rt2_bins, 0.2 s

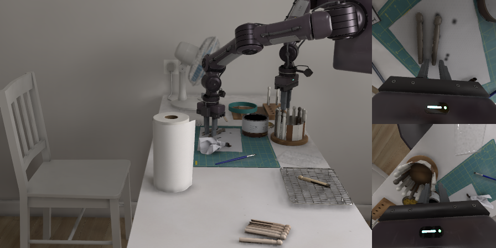R 319 62 156, 0 0 -100, 0 100 0, 21. L 587 180 24, 0 0 -100, -100 4 0, 25. Base. Camera -503 1811 687, 57 -76 -31, -80 -60 0

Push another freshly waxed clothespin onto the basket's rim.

0 128 128 128 128 128 128 205 128 128 124 128 128 128 198 128 128 128
